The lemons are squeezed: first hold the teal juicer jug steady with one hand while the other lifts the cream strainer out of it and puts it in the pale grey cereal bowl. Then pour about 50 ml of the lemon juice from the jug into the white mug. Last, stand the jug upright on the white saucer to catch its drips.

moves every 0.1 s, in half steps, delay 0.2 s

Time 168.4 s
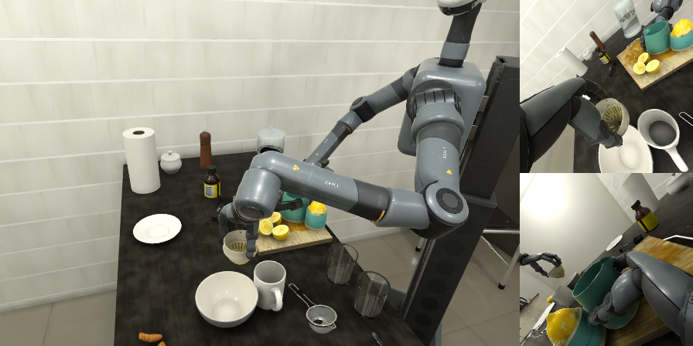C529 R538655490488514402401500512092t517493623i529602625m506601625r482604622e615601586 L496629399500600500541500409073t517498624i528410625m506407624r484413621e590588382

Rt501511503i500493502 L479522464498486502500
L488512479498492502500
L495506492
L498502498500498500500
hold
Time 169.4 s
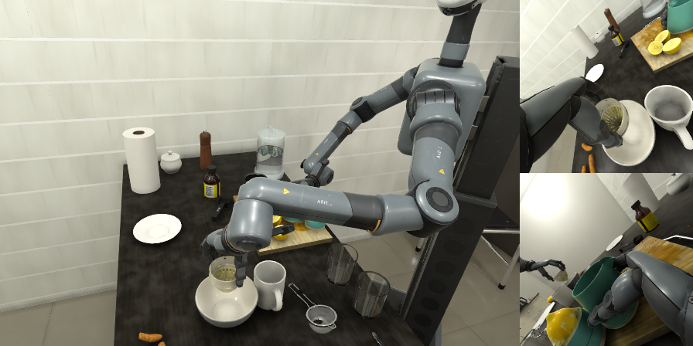C529 R538656490488514402401500512093t517492623i529601625m506601625r482604622e615601586 L490638388500600500555500416073t517498624i528410625m506407624r484413621e586589384

L502548498
L504548496
L504540496
L502532498
L500524500
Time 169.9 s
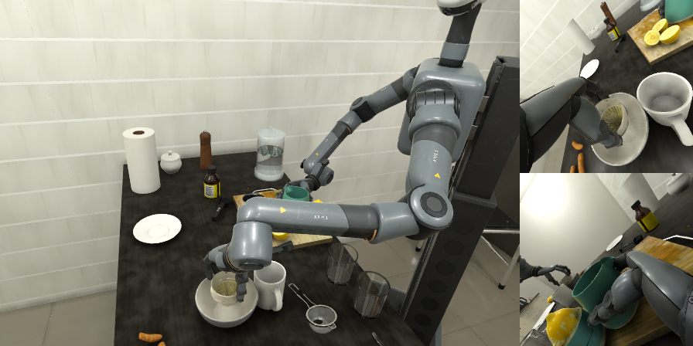C529 R538655490488514402401500512093t517492623i529601625m506601625r482604622e615601586 L491649387500600500555500416073t517498624i528410625m506407624r484413621e586593386

L500516500
L500510500t503485500
hold
L500502500
hold
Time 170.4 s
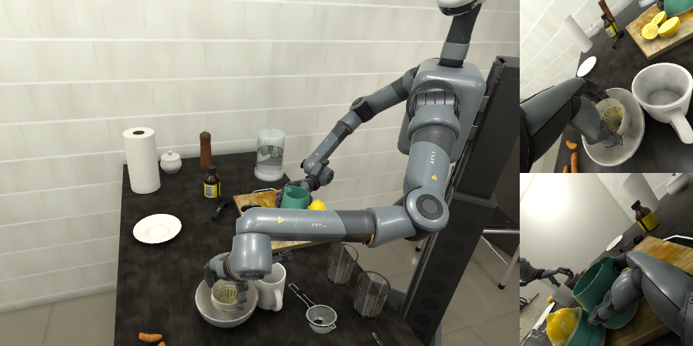C529 R538655490488514402401500512093t517492623i529601625m506601625r482604622e615601586 L491654387500600500555500416073t518498624i528410625m506407624r484413621e585594387

Lt500486500
hold
Lt500489500i500507500m500504500
Lt501496500i500502500m500501500
Lt501500500i500499500m500499500r500499500
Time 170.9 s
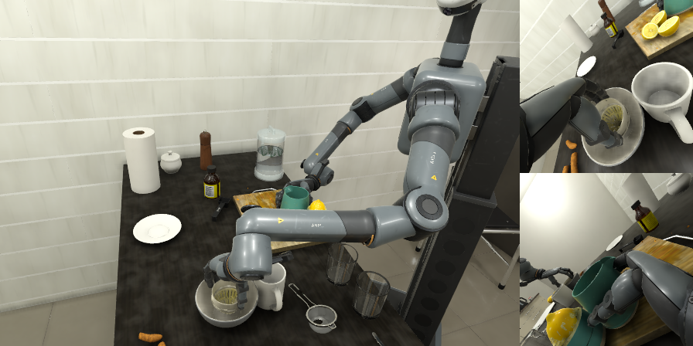C529 R538655490488514402401500512093t517492623i529601625m506601625r482604622e615601586 L491654387500600500555500416074t518498624i528410625m506407624r484413621e585594387

Lt501501500i500498500r500498500
Lt500502500i500498500m500498500r500497500
Lt500502500i500498500m500497500r500497500
Lt500505500i501494500m500495500r499493500
Lt499504500m500497500r499491500
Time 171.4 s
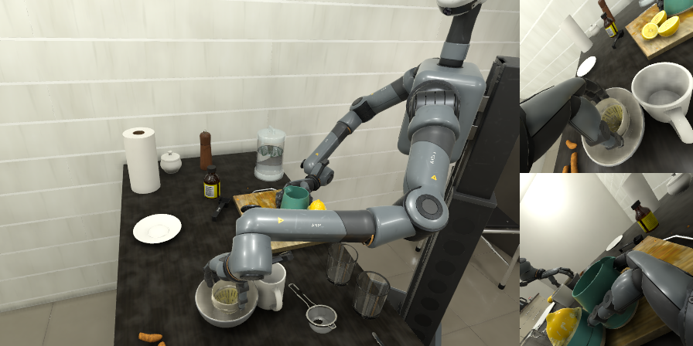C529 R538655490488514402401500512093t517492623i529601625m506601625r482604622e615601586 L491654387500600500555500416078t518501623i528407625m506405624r484411621e585594387

Ri500494502m499497501
Lt499501500
hold
hold
Rt500506501i500497501m500499500 L500492500
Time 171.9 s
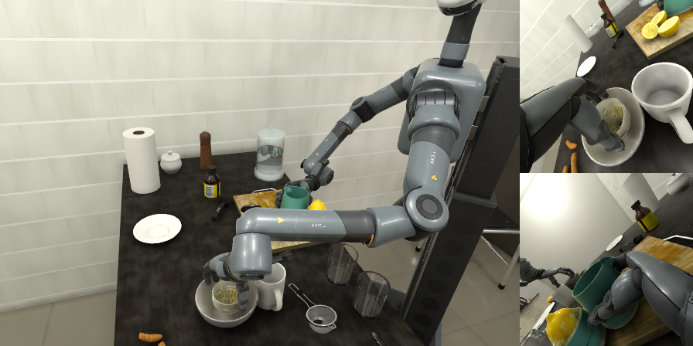C529 R538655490488514402401500512093t517492623i529602625m506601625r482604622e615601586 L491654387500600500555500416087t517505623i528401625m506401624r483401621e585594387

Rt499500500i500501500m500500499 L500482500
Rt500499500m500501500r500501500 L502466502
Rt500498499i500502499m500502500r500502500 L505454506500502500500t499502500i500498500m500498500r500498500
Rt500499499i500502499m500503500r500503499 L510444519500510500500t500507498i500496500m500492500r499492500
Rt500498499i500503499m500503500r500504499 L517444536500516500500t500507498i500496500
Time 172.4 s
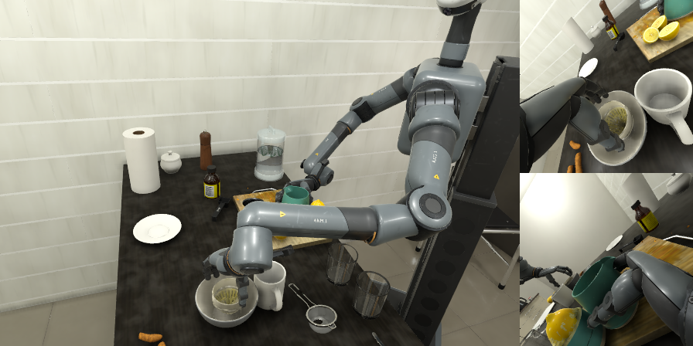C529 R538656490488514402401500512096t517490623i529603624m506602625r482605622e615601586 L491647388500600500554500416088t517506623i528401625m506401624r483401621e587593385

Rt500491496i501511495m500509497r499509495 L527448557500524500500i501495499
Rt500490495i502514492m500509496 L536452569500532500500e517486487
Rt500493497i501508496r500504497 L541456580500538500500t500501500
L543460586500540500500
R501498506i500499500 L543468588500540498500
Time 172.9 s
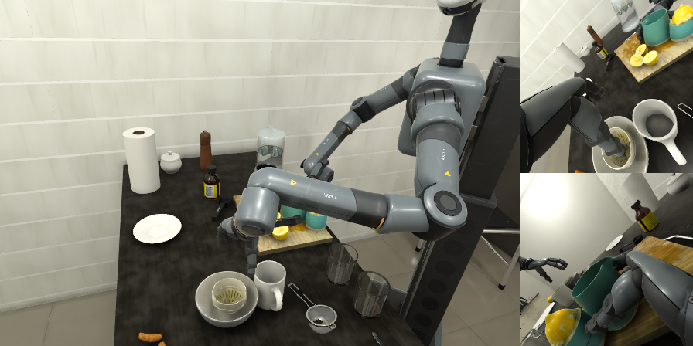C529 R538656490488514402401500512096t517481618i530613620m506612622r481614617e615601586 L499634403499600499532500405096t517513622i529394624m506393625r482394621e591589382

R501494514 L543474588500540498500
R502490526 L543482590502542498500
R505486537 L544490592502542498500
R506480545 L546498592500542500500e486498503
R506472549 L546502592500542500500
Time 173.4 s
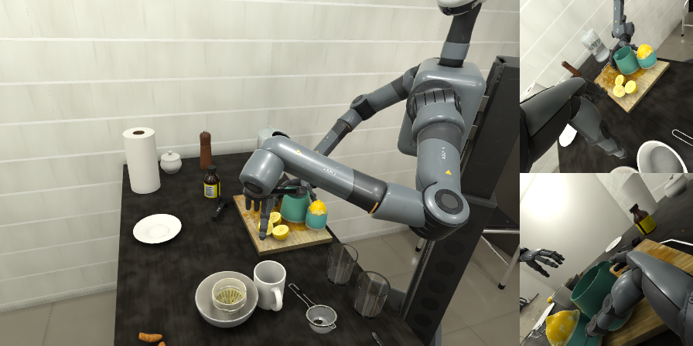C529 R539654495488515402401500512096t517481619i530612620m506613621r481613617e616599590 L510627427500600500494500400096t517513622i529394624m506393625r482393621e590589382

R504458545 L545502590500542500500
R503444534 L544500592502542498500
R502428524 L544502592502542498500
R503418516 L545502590500540500500
R501422512 L547502590500540500500
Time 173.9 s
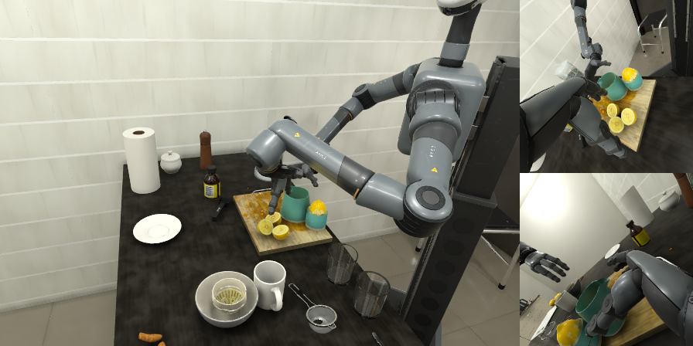C529 R540641505488515402401500512096t517481619i530612620m506613621r481613617e619588600 L523628452500600500456500410096t517513622i529394624m506393625r482393621e582589385

R501436508 L547500590500542500500
R499458506 L545502590502542500500
R500474502 L543502588502540500500
R500488500 L536502575500534498500
L531502561500528498500
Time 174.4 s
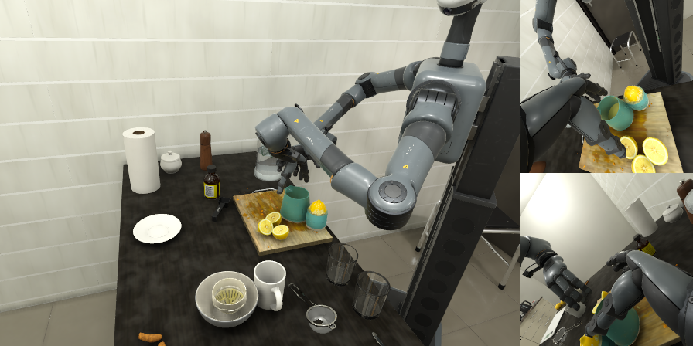C529 R540626507488515402401500512096t517481619i530612620m506613621r481613617e622580606 L535628476499600500426499433096t517513622i529394624m506393625r482393621e569592395

L521502540502518500500
L512502523502510500500
hold
R500500500
L500500500
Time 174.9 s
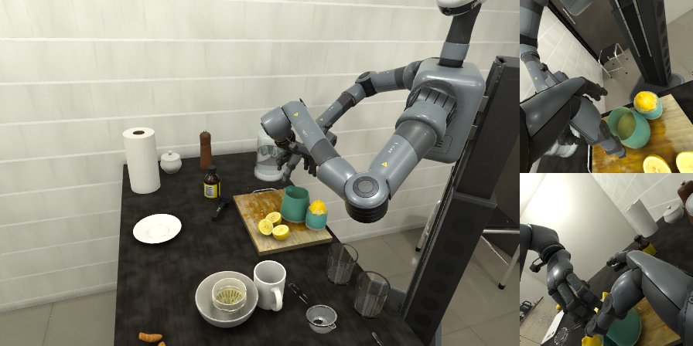C529 R540625507488514402401500512096t517481619i530612620m506613621r481613617e622579606 L540629486500600500416500446096t517513622i529394624m506393625r482393621e563595402

hold
hold
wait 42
L502510498
L504522498
L506536497
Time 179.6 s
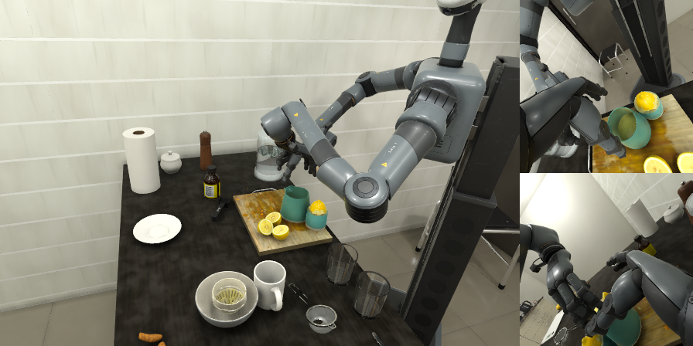C529 R540626507488514402401500512096t517481619i530612620m506613621r481613617e622579606 L540630486500600500416500445096t517513622i529394624m506393625r482393621e563595402

L506546497t500498501i500502501m500502500r500502500
L504546496
L504544498
L502538500
L500532500
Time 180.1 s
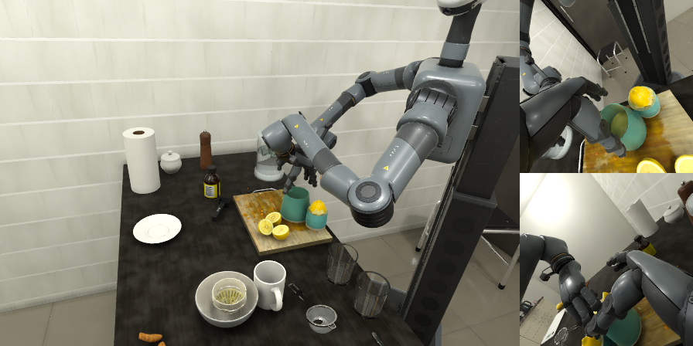C529 R540626507488514402401500512096t517481619i530612620m506613621r481613617e622579606 L541641485500600500416500445096t517511622i529396624m506395624r482395621e567598402

L500522500
L500514500
L500508500
hold
hold
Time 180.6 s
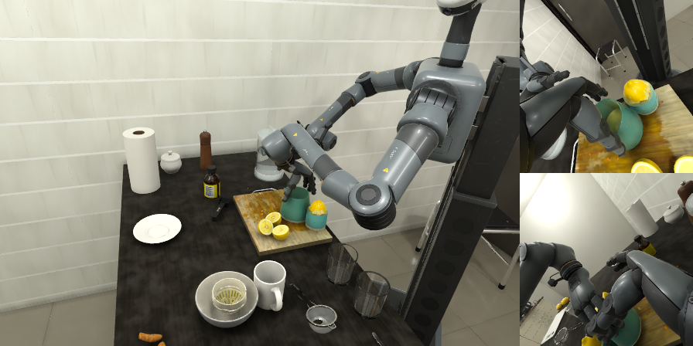C529 R540626507488514402401500512096t517481619i530612620m506613621r481613617e622579606 L541647485500600500416500445096t517511623i529396624m506395624r482396621e568599402

Lt500498501i500504501m500503500r500503500
Lt500496501i499507501m500505500r500505500
Lt500495501m500505500
Lt500495501i500504500m500505500r500505500
Li500503499m500505500r500505500
Li500503499m500505500r500505500
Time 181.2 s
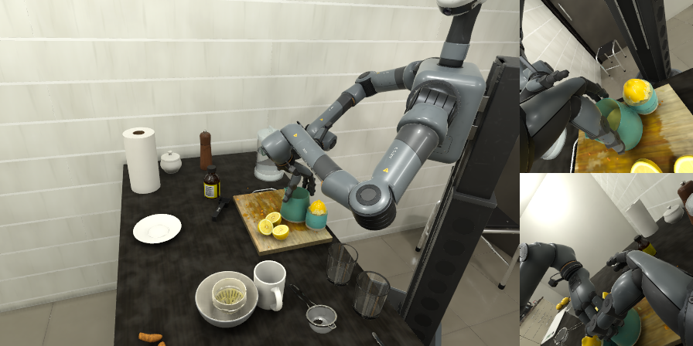C529 R540626507488514402401500512096t517481619i530612620m506613621r481613617e622579606 L541647485500600500416500445088t517507624i528403625m506400624r483401621e568599402

Li500503500m500505500r500505500
Li499505500m500501500r500505500
Li499506500m500499500r500505500
Lt499505499r500505500
Lt499501500i500501500m500501500r500504500
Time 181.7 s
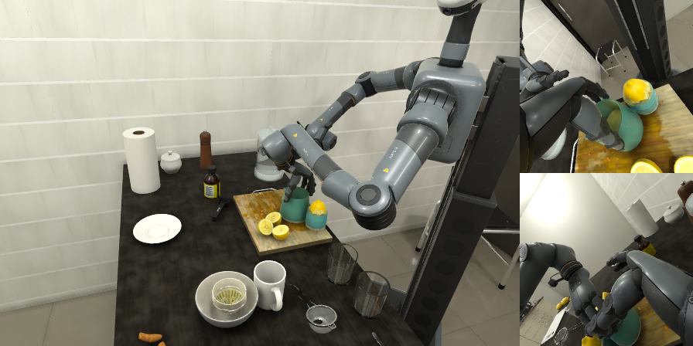C529 R540626507488514402401500512096t517481619i530612620m506613621r481613617e622579606 L541647485500600500416500445081t517504624i528410625m506404624r483409621e568599402

Lt500487502i500506501m500505500
Lt501472502i499512500m500509500
Lt501464501i499518500m500511500
Li499520499r500501500
Lt502468500m500512500r500505500
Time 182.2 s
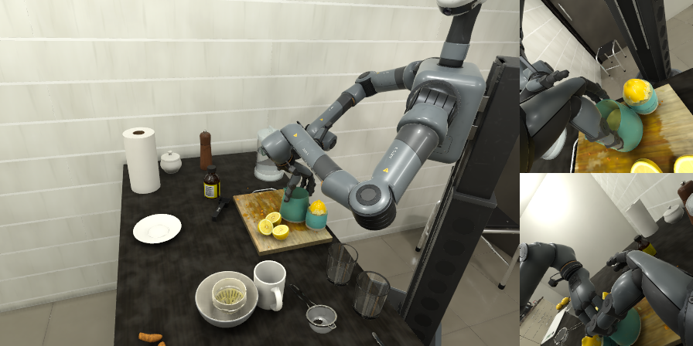C529 R540626507488514402401500512096t517481619i530612620m506613621r481613617e622579606 L541647485500600500416500445076t516501625i527411625m506406624r484412621e568599402

Lt503469499
hold
Lt503468499m500511499r500505500
hold
L500496500
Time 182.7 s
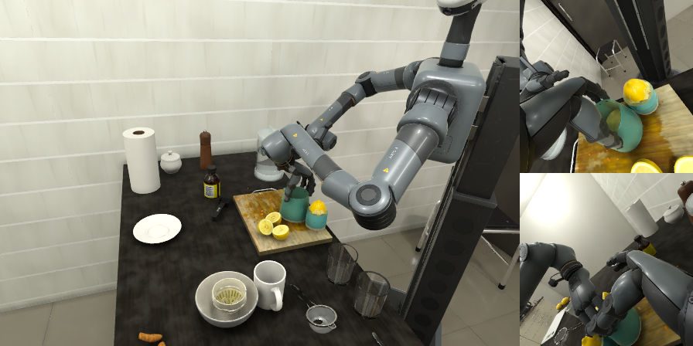C529 R540626507488514402401500512096t517481619i530612620m506613621r481613617e622579606 L541647485500600500416500445076t516501624i527412625m506407625r484413621e568599402

L500490500
L502476500
L502464500
L500446500
L500432500
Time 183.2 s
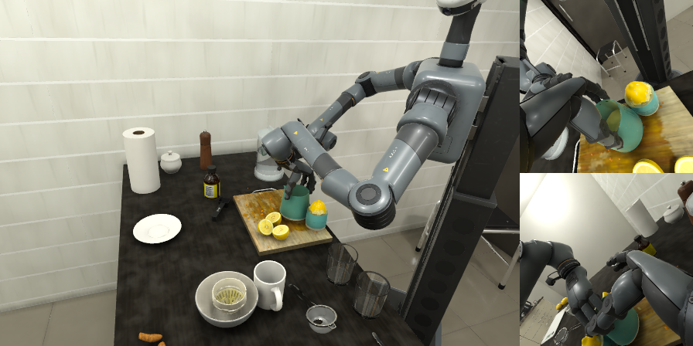C529 R540626507488514402401500512096t517481619i530612620m506613621r481613617e622579606 L541643485500600500416500445076t516501624i527412625m506407625r484413621e567599402

L500426498500498500500
L498426496498494500500
L497438494498488500500
L493452489500482498500
L487470483500474498500
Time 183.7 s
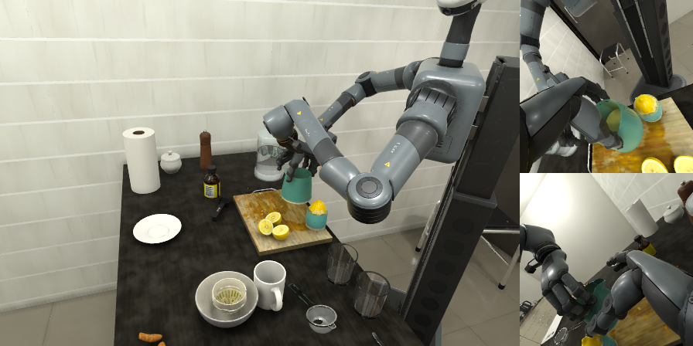C529 R540626507488514402401500512096t517481619i530612620m506613621r481613617e622579606 L541624484500600499419499442076t516501624i527412625m506407625r484413621e564593400

L484484479498468498500
L482494476498464498500
L482498474498460498500
L482498474498460498500
L482498476498462498500
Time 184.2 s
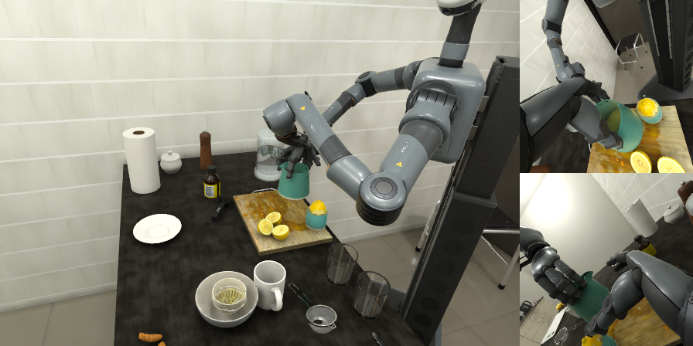C529 R540626507489514402401500512096t517481619i530612620m506613621r481613617e622579606 L537620479502600499437500422076t516501624i527412625m506407625r484413621e568591395

L482498476498462498500
L482498476498460498500
L482498474500460498500
L482498474500462498500
L484498475500462498500
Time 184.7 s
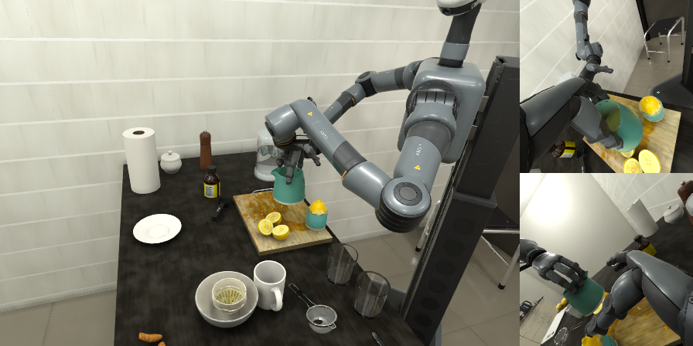C529 R540626507488514402401500512096t517481619i530612620m506613621r481613617e622579606 L531620472505600499473500404076t516501624i527412625m506407625r484413621e579590388

L484498477500462498500
L482498474500460498500
L482498474500460498500
L482498474500462498500
L482498474500462496500
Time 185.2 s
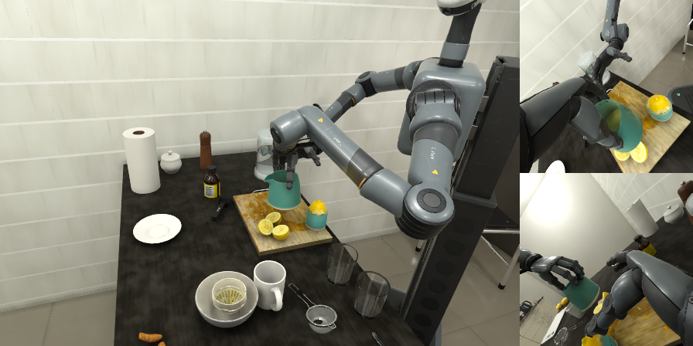C529 R540626507488514402401500512096t517481619i530612620m506613621r481613617e622579606 L527619465507600501510501400076t516501624i527412625m506407625r484413621e588591384

L482498476500462496500
L482498476500462498500
L482498474500460498500
L484498475500460498500
L484498475502462498500
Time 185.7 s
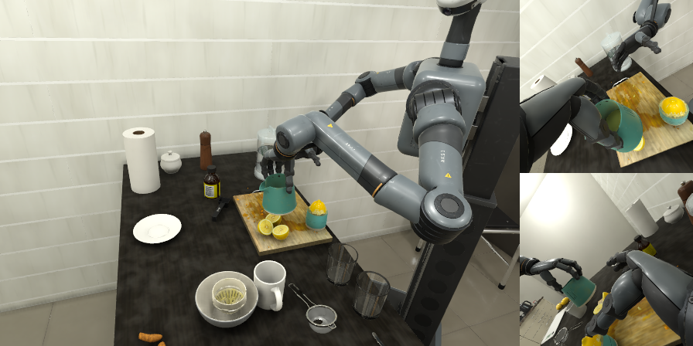C529 R540626507488514402401500512096t517481619i530612620m506613621r481613617e622579606 L522619458510599505545500411076t516501624i527412625m506407625r484413621e596592382

L482498474502462498500
L482498474502460498500
L482498474502460498500
L484498475502462498500
L484498477502462500500
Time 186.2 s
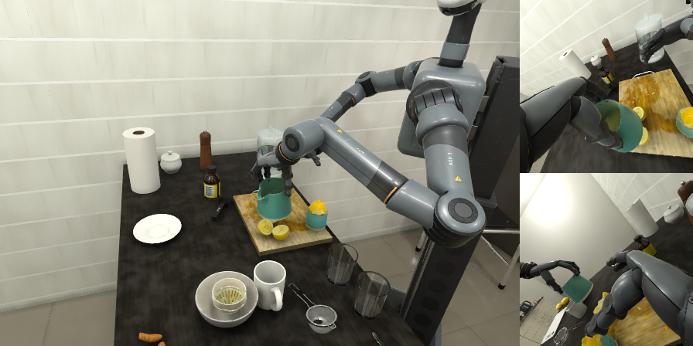C529 R540626507488514402401500512096t517481619i530612620m506613621r481613617e622579606 L517619451509599510574500433076t516501624i527412625m506407625r484413621e602594382

L484498477502462500500
L484498475502462498500
L482500474502462498500
L482500474502460500500
L484498475502460500500
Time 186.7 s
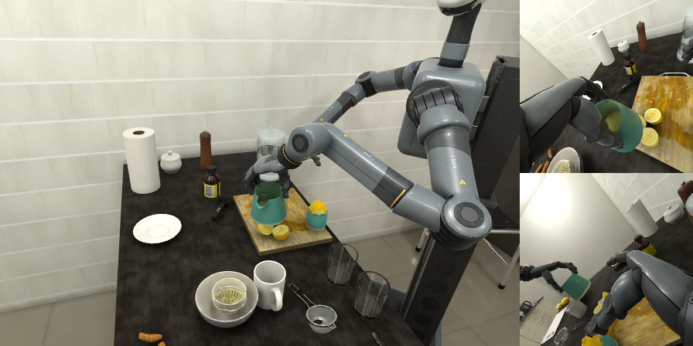C529 R540626507488514402401500512096t517481619i530612620m506613621r481613617e622579606 L512619445506599515593500463076t516501624i527412625m506407625r484413621e606596383

L484498477502462500500
L484498477502462500500
L484500475502462500500
L484500475504462498500
L484498475504462500500
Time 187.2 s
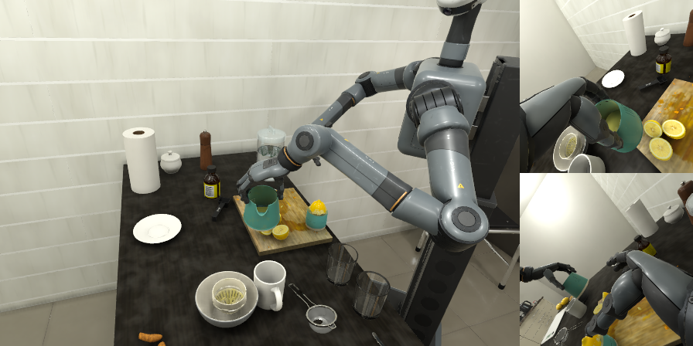C529 R540626507488514402401500512096t517481619i530612620m506613621r481613617e622579606 L507619438500598518600501499076t516501624i527412625m506407625r484413621e607600386

L488500475506466502500
L492502473512472503500
L497502470518480504500
L503502466524486506500
L509504465529492509500
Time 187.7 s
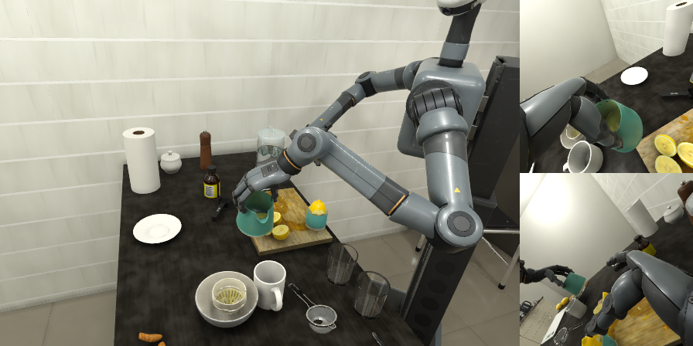C529 R540626507488514402401500512096t517481619i530612620m506613621r481613617e622579606 L504619431492596527596500528076t516501624i527412625m506407625r484413621e609605389

L511506463533498511500
L513506463535500513500
L513506463535500513500
L513506463535500511500
L511506465533500511500
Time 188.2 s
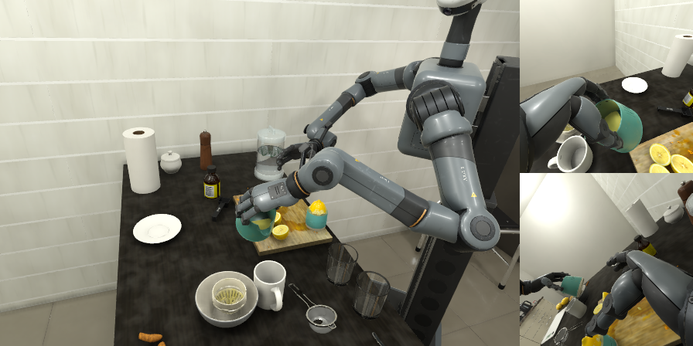C529 R540626507489514402401500512096t517481619i530612620m506613621r481613617e622579606 L506620423483584551595501531076t516501624i527412625m506407625r484414621e621609394

L510506471529500509500
L508504477523500508500
L505504484516500505500
L503502492510500503500
hold
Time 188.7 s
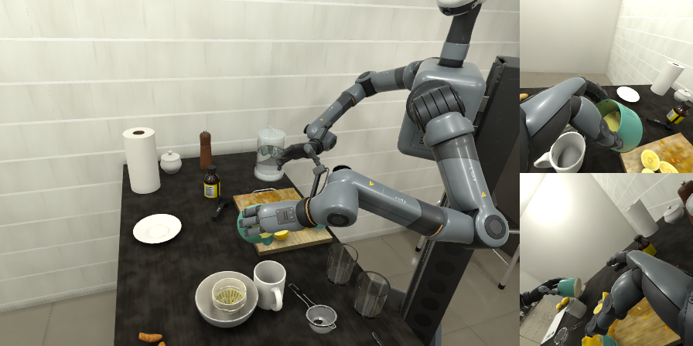C529 R540626507488514402401500512096t517481619i530612620m506613621r481613617e622579606 L508621416476565572595501531075t516502624i527412625m506407625r484414621e631611400

Lt504468500r500504500
hold
hold
hold
hold
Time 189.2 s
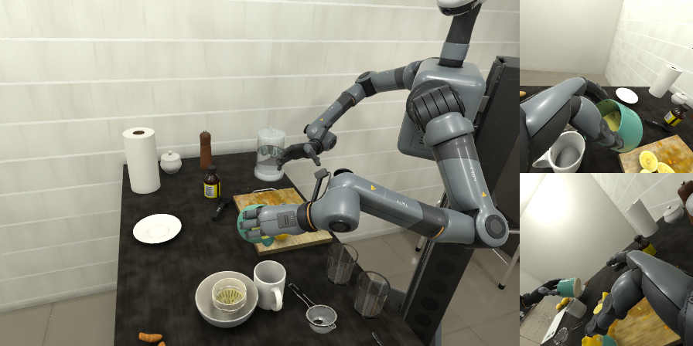C529 R540626507488514402401500512096t517481619i530612620m506613621r481613617e622579606 L508621416476564573595500531076t518502624i527412625m506407624r484414621e631611400

hold
Lt501468500r500503500
hold
hold
hold
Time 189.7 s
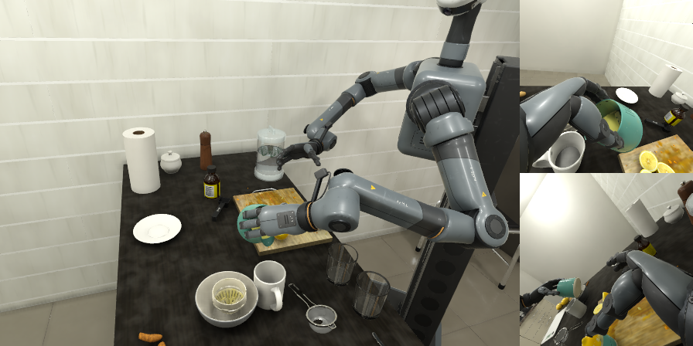C529 R540626507488514402401500512096t517481619i530612620m506613621r481613617e622579606 L508621416476564573595500531076t517502624i527412625m506407624r484414621e631611400

hold
hold
hold
hold
hold
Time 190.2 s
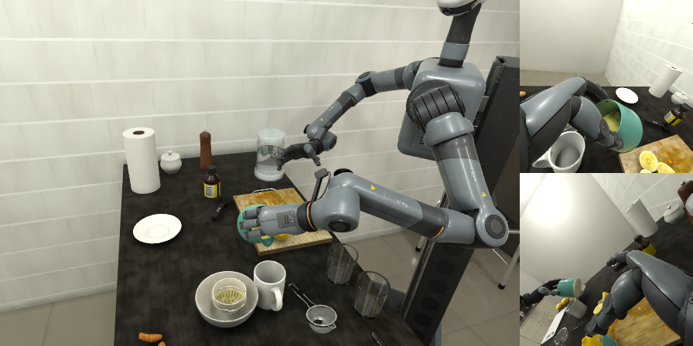C529 R540626507488514402401500512096t517481619i530612620m506613621r481613617e622579606 L508621416476564573595500531076t517502624i527412625m506407624r484414621e631611400

hold
hold
hold
hold
L501506494502500500500
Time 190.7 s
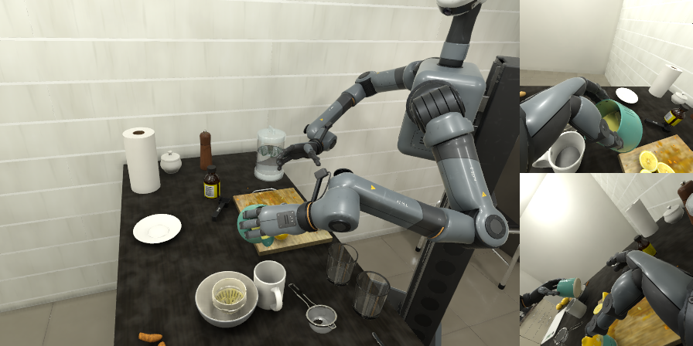C529 R540626507488514402401500512096t517481619i530612620m506613621r481613617e622579606 L508621416476564573595500531076t517502624i527412625m506407624r484414621e631611400

L503514486506500502500
L504524480510500503500
L504530476514500503500
L504534476516500505500
L506532478516500505500
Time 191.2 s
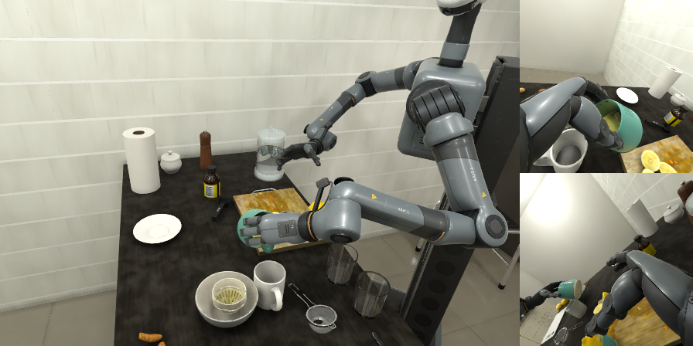C529 R540626507488514402401500512096t517481619i530612620m506613621r481613617e622579606 L509626412475559577595500531076t517502624i527412625m506407624r484414621e631612401

L506526480518500506500
L506516482518500506500
L505508484520498506500
L505504486521500508500
L505502486521500508500
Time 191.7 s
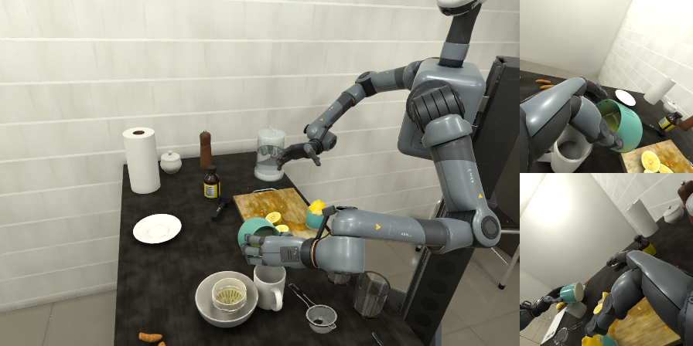C529 R540626507488514402401500512096t517481619i530612620m506613621r481613617e622579606 L510631408472546584595500531076t516502624i527412625m506407624r484414621e631614404

L505502486522500506500
L505504486522500506500
L505502488521500508500
L505502486521500508500
L505504486521500508500
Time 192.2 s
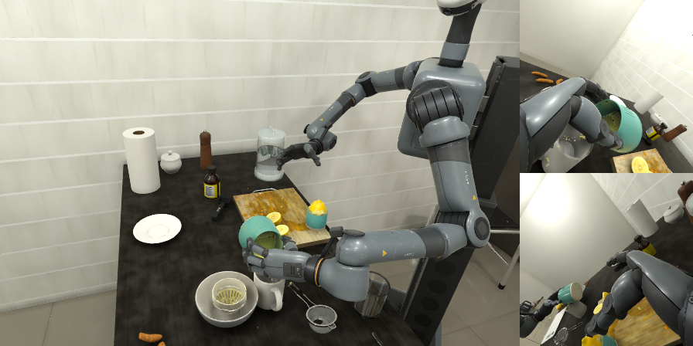C529 R540626507488514402401500512096t517481619i530612620m506613621r481613617e622579606 L511632404470525592595500531076t516502624i527412625m506407624r484414621e628618409

L505504486522500506500
L505504486522500506500
L505504486522500506500
L503504488519500508500
L503504492514500505500
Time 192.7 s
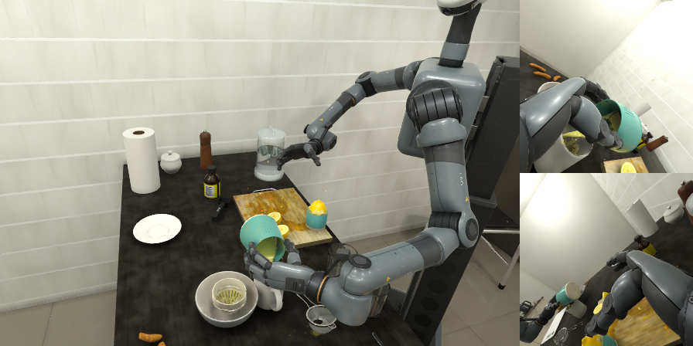C529 R540626507488514402401500512096t517481619i530612620m506613621r481613617e622579606 L513632401469504595595500531076t516502624i527412625m506407624r484414621e624621412

L502502496508500503500t502466499i499518499r500505500
L502500498504500500500
L500500500
L500498504496500500500
L498496506490500497500
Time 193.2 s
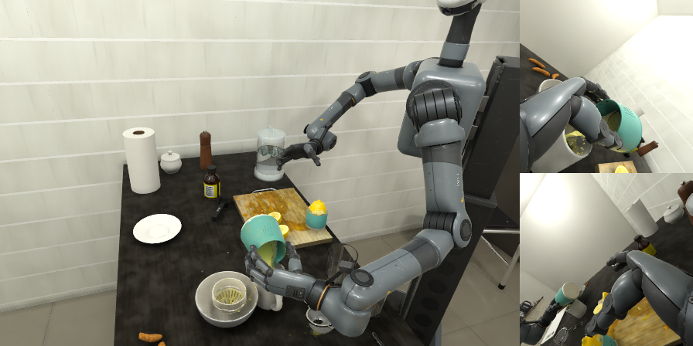C529 R540626507488514402401500512096t517481619i530612620m506613621r481613617e622579606 L513633399469497595595500531075t516502624i527412625m506407624r484414621e622621413

L497494512481500492500
L494490520471500491500
L494490522467500489500
L494492524465500489500
L492494523465500489500
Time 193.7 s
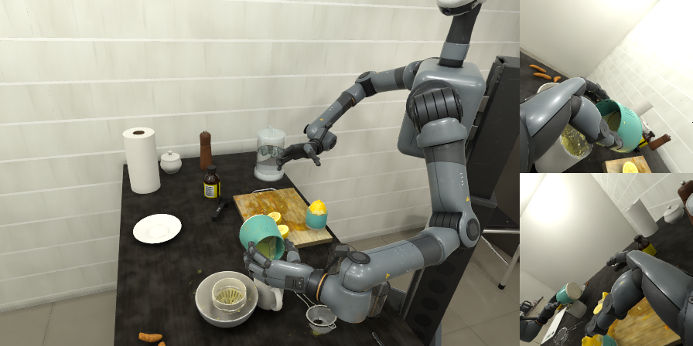C529 R540626507488514402401500512096t517481619i530612620m506613621r481613617e622579606 L512632402469514594595501531075t516502624i527412625m506407624r484414621e625620411

L492494523465500489500
L494490524465500489500e519472467
L494488524465500489500e515470467
L492484523465500489500e507474468
L492478525465500489500e500478472
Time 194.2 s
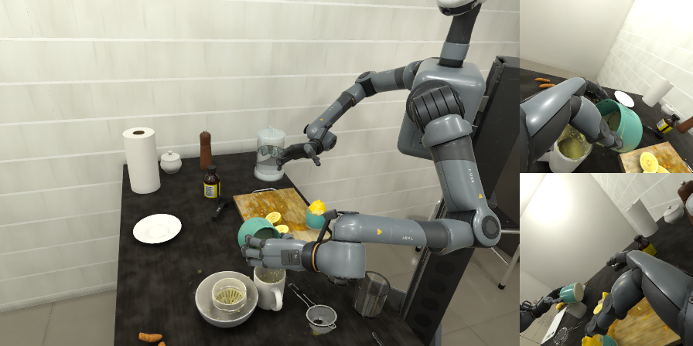C529 R540626507488514402401500512096t517481619i530612620m506613621r481613617e622579606 L510631408472547584595500531075t516502624i527412625m506407624r484414621e631614404

L492476527465500487500
L492474527465500489500
L491476529465500489500
L491476531465500489500
L490476529465500489500
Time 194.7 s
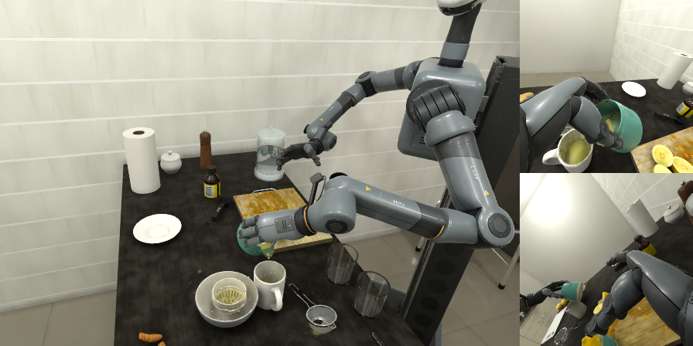C529 R540626507488514402401500512096t517481619i530612620m506613621r481613617e622579606 L508627414479575563595500531075t516502624i527412625m506407624r484414621e631608397

L490478529465500489500
L490480529465500489500
L492482527465500489500
L492482525465500489500
L494482522465500489500
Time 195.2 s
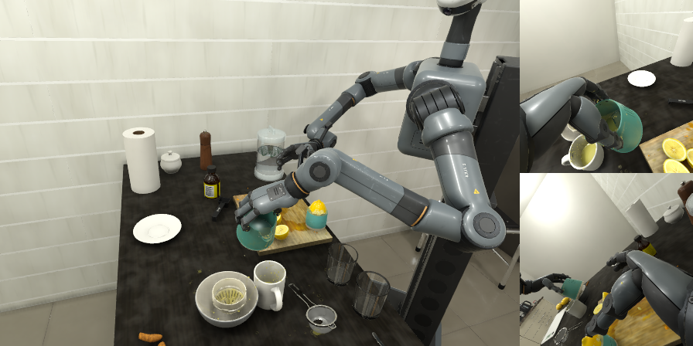C529 R540626507488514402401500512096t517481619i530612620m506613621r481613617e622579606 L506621422489594532595500531075t516502624i527412625m506407624r484414621e617604389

L494484518471500490500
L495488514477500492500
L497494508
L500498504496502498500
hold
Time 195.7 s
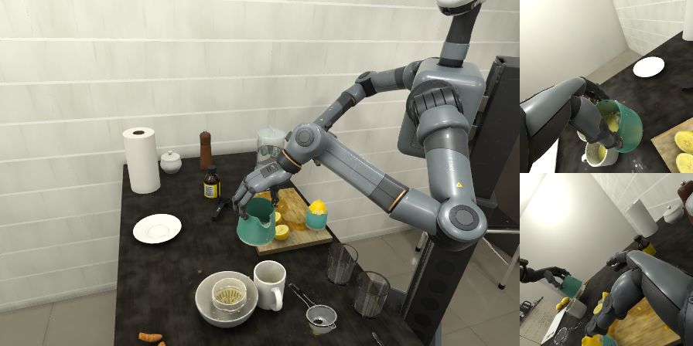C529 R540626507488514402401500512096t517481619i530612620m506613621r481613617e622579606 L504618425497600509595500531075t516502624i527412625m506407624r484414621e604598385

hold
L500500500500500500500
hold
hold
hold
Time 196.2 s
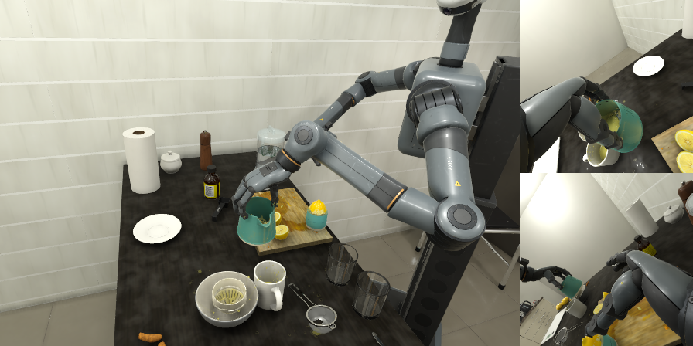C529 R540626507488514402401500512096t517481619i530612620m506613621r481613617e622579606 L504619425497600509595500531075t516502624i527412625m506407624r484414621e604598385

hold
hold
hold
hold
hold
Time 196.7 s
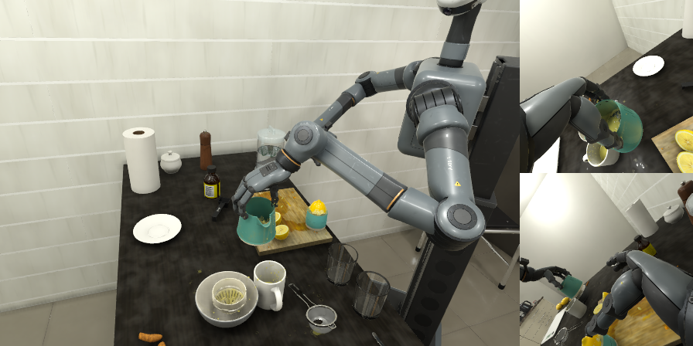C529 R540626507488514402401500512096t517481619i530612620m506613621r481613617e622579606 L504619425497600509595500531075t516502624i527412625m506407624r484414621e604598385

hold
hold
hold
hold
hold
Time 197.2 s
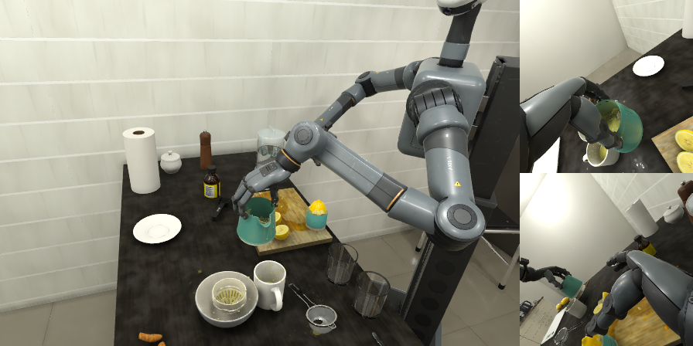C529 R540626507488514402401500512096t517481619i530612620m506613621r481613617e622579606 L504619425497600509595500531075t516502624i527412625m506407624r484414621e604598385

hold
hold
hold
hold
hold
